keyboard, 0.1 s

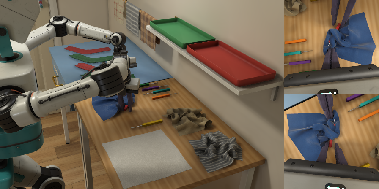R -67 757 1199, 5 96 26, 98 0 -19, 25. L -71 754 1318, 15 93 -35, -92 0 -39, 2. Base. Camera 1554, 0 50 87, 100 0 0

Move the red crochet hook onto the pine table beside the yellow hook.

R> w1 L> z2
